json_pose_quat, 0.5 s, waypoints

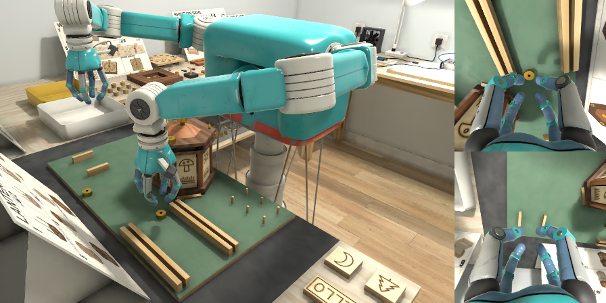R 497 -216 206, -1 0 -100, 60 80 -1, 30, tips 0 -22 123, 21 0 123, 0 22 123, -21 0 123. L 513 112 73, 0 0 -100, 85 53 0, 30, tips 0 21 123, 22 0 123, 0 -22 123, -22 0 123. Base. Camera 836 662 524, -61 -63 -48, -73 68 2
{"right": {"position": [0.497, -0.216, 0.206], "rotation": [0.006, -0.314, -0.949, 0.002], "gripper": 0.030, "thumb": [0.000, -0.022, 0.123], "index": [0.021, 0.000, 0.123], "middle": [0.000, 0.022, 0.123], "ring": [-0.021, 0.000, 0.123]}, "left": {"position": [0.513, 0.112, 0.073], "rotation": [0.002, -0.482, -0.876, -0.002], "gripper": 0.030, "thumb": [0.000, 0.021, 0.123], "index": [0.022, 0.000, 0.123], "middle": [0.000, -0.022, 0.123], "ring": [-0.022, 0.000, 0.123]}, "base": [0.000, 0.000, 0.000]}

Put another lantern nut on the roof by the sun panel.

{"right": {"thumb": [0.000, -0.022, 0.124], "index": [0.022, 0.000, 0.124], "middle": [0.000, 0.022, 0.124]}, "left": {"position": [0.513, 0.112, 0.025], "thumb": [0.000, 0.022, 0.123], "ring": [-0.021, 0.000, 0.123]}}
